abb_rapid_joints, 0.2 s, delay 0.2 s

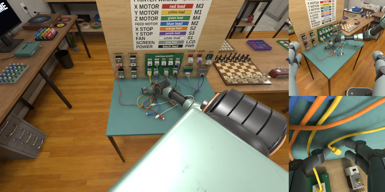R joints 0 35 76 35 -35 -74, 559 -501 19, 68 -10 -73, 33 93 18, 24, tips 0 -20 145, 12 21 147, -12 22 146. L joints -15 146 117 45 66 147, 430 128 554, 0 -96 -29, -100 0 0, 126, tips 0 75 145, 12 -74 147, -12 -74 147. Torso joints 791. Base. Camera 107 -51 746, 45 -42 -78, -68 -73 0
T_ROB_R: MoveAbsJ [0.0,34.5,76.3,35.2,-35.3,-74.2], vmax, fine, tool0;
T_ROB_R: g_MoveTo 24.3;
T_ROB_R: Set_thumb [0.0,-19.8,145.1];
T_ROB_R: Set_index [11.5,21.3,146.9];
T_ROB_R: Set_middle [-11.5,21.9,146.1];
T_ROB_L: MoveAbsJ [-14.8,146.4,116.7,44.7,65.9,147.4], vmax, fine, tool0;
T_ROB_L: g_MoveTo 126.1;
T_ROB_L: Set_thumb [0.0,75.1,145.5];
T_ROB_L: Set_index [11.5,-74.1,146.5];
T_ROB_L: Set_middle [-11.5,-74.1,146.5];
Set_torso [791.1];
Set_base [0.0,0.0,0.0];

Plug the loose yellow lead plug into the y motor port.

T_ROB_R: MoveAbsJ [0.3,34.3,75.6,35.6,-35.3,-74.8], vmax, fine, tool0;
T_ROB_R: g_MoveTo 31.1;
T_ROB_R: Set_thumb [0.0,-24.0,146.5];
T_ROB_R: Set_index [11.5,21.2,146.9];
T_ROB_R: Set_middle [-11.5,27.5,146.5];
T_ROB_L: MoveAbsJ [-15.0,146.7,116.5,44.9,66.1,147.3], vmax, fine, tool0;
Set_base [0.0,0.1,0.0];
